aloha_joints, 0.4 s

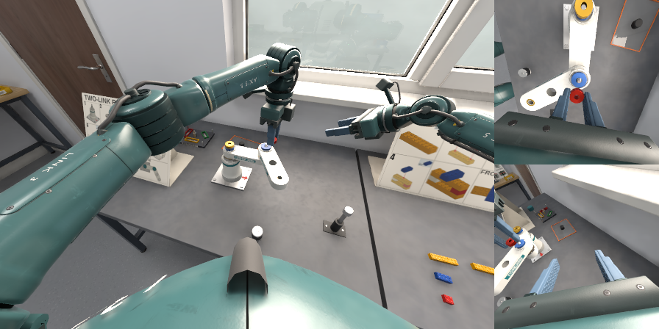R joints 73 69 -74 97 -77 40 -24, 578 -281 247, 60 54 -59, 67 -74 1, 68. L joints 91 -10 -79 45 -97 98 117, 540 -78 234, 0 0 -100, 88 -47 0, 25. Torso joints 402. Base. Head 0 45. Camera 110 0 552, 71 0 -71, 0 -100 0
[1.582, -0.183, -1.386, 0.778, -1.696, 1.703, 2.039, 0.22, 1.280, 1.201, -1.289, 1.688, -1.343, 0.693, -0.418, 0.61, 0.402, 0.000, 0.000, 0.000, 0.001, 0.787]

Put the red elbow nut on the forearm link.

[1.568, -0.146, -1.395, 0.788, -1.701, 1.692, 2.012, 0.13, 1.280, 1.201, -1.289, 1.688, -1.343, 0.693, -0.419, 0.61, 0.402, 0.000, 0.000, 0.000, 0.001, 0.787]
